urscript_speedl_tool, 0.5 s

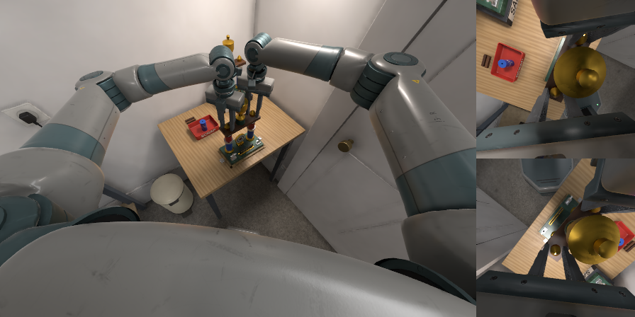R 65 511 539, 0 100 0, -92 0 39, 34. L -45 510 460, 0 100 0, 92 0 -39, 34. Base. Camera 728, 0 86 51, 100 0 0

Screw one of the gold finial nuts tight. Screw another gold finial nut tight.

speedl(in_tool([0.000, 0.002, 0.000, 0.00, 0.00, 0.77]), a=5) # right
rq_move(255) # right
speedl(in_tool([-0.001, 0.000, -0.001, 0.00, 0.00, 0.77]), a=5) # left
rq_move(255) # left
set_base([0.000, 0.000, 0.000])
